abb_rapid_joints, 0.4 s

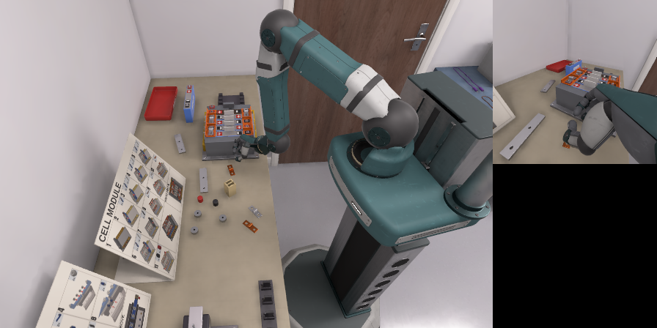R joints 56 63 127 -61 50, 352 -368 103, 59 -5 -80, -7 -100 2, 4, tips 18 33 107, 18 61 108, 7 43 74. Torso joints 845. Base. Camera 495 425 936, -16 -65 -74, -97 25 -1
MoveAbsJ [55.9,63.3,127.0,-61.1,50.2], vmax, fine, tool0;
g_MoveTo 4.2;
Set_thumb [17.9,33.0,106.6];
Set_index [18.3,61.1,107.9];
Set_middle [6.6,43.2,73.8];
Set_torso [844.5];
Set_base [0.0,0.0,0.0];

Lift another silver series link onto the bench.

MoveAbsJ [59.4,61.1,116.0,-50.8,55.3], vmax, fine, tool0;
Set_thumb [18.1,32.5,106.1];
Set_index [18.5,60.6,107.7];
Set_middle [6.6,43.2,73.9];
